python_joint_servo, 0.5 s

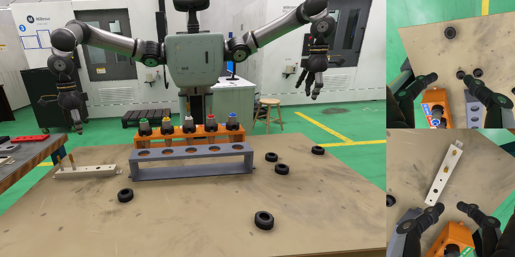R joints 129 58 -138 90 -77 20 -98, 525 -465 185, 0 1 -100, -82 -57 -1, 20, tips 0 -20 145, 23 102 129, 0 18 147, -23 103 129. L joints 148 60 -144 103 -84 25 -68, 472 440 262, 0 -1 -100, 99 -17 0, 43, tips 0 31 145, 23 -102 129, 0 -30 147, -23 -103 129. Torso joints 676. Base. Camera 1265 -28 450, -93 0 -36, 2 100 -5
right.servo_j([2.260, 1.010, -2.404, 1.575, -1.336, 0.352, -1.715])
right.gripper.move(0.020)
right.move_thumb(0.000, -0.020, 0.145)
right.move_index(0.023, 0.102, 0.129)
right.move_middle(0.000, 0.018, 0.147)
right.move_ring(-0.023, 0.103, 0.129)
left.servo_j([2.586, 1.042, -2.512, 1.797, -1.465, 0.441, -1.190])
left.gripper.move(0.043)
left.move_thumb(0.000, 0.031, 0.145)
left.move_index(0.023, -0.102, 0.129)
left.move_middle(0.000, -0.030, 0.147)
left.move_ring(-0.023, -0.103, 0.129)
torso.move(0.676)
base.move(0.000, 0.000, 0.000)

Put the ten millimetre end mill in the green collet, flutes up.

right.servo_j([2.040, 0.956, -2.374, 1.183, -1.280, 0.404, -1.917])
right.move_thumb(0.000, -0.019, 0.145)
right.move_index(0.023, 0.102, 0.130)
right.move_ring(-0.023, 0.102, 0.129)
left.servo_j([2.587, 1.043, -2.513, 1.799, -1.465, 0.440, -1.189])
left.gripper.move(0.044)
left.move_thumb(0.000, 0.032, 0.144)
